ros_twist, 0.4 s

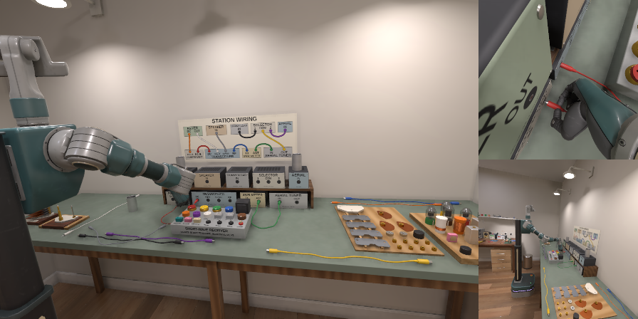R 668 -76 27, 37 49 -79, 2 -86 -52, 0, tips 18 35 105, 19 56 107, 7 45 63, -10 43 56, -22 42 51. Base. Camera -454 -697 529, 95 21 -21, 21 -98 -6

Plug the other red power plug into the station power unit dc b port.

twist: {linear: {x: 0.005, y: 0.002, z: 0.002}, angular: {x: 0.00, y: 0.00, z: 0.00}}
gripper: {position: 0.000}
thumb: {thumb_x: 0.003, thumb_y: 0.013, thumb_z: -0.007}
index: {index_x: 0.003, index_y: -0.010, index_z: -0.009}
middle: {middle_x: 0.000, middle_y: 0.000, middle_z: 0.000}
ring: {ring_x: 0.000, ring_y: 0.000, ring_z: 0.000}
little: {little_x: 0.000, little_y: 0.000, little_z: 0.000}
cmd_vel: {linear: {x: -0.001, y: 0.000}, angular: {z: -0.002}}
